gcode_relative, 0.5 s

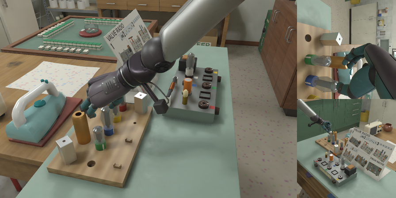R 727 52 152, 40 -46 -80, 74 67 -1, 40, tips 15 19 124, 24 74 125, 6 74 125, -10 40 66, -21 39 60. Base. Camera 476 513 525, 21 -80 -56, -97 -24 -1

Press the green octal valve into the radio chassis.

G91 G1 X3.3 Y7.4 Z-17.9 A-0.4 B-0.2 C-1.1 S39.4
